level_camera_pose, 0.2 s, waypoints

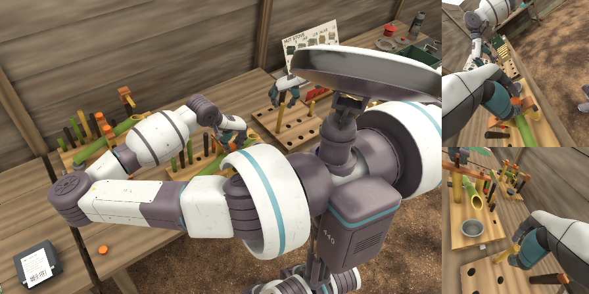R 284 994 1108, 0 100 1, -98 0 20, 35, tips 22 30 153, 30 86 154, 6 86 154. L 57 954 827, 1 100 -1, -83 0 -55, 19, tips 21 -37 153, 30 -76 155, 6 -78 154. Base. Camera 1985, 1 76 65, 100 -1 0
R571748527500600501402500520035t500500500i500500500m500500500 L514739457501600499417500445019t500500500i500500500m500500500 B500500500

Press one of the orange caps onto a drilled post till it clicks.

R571751527500600501402500520036t500499500i500501501m500501501 L514738457501600499417500445005t504475492i499517494m500507497
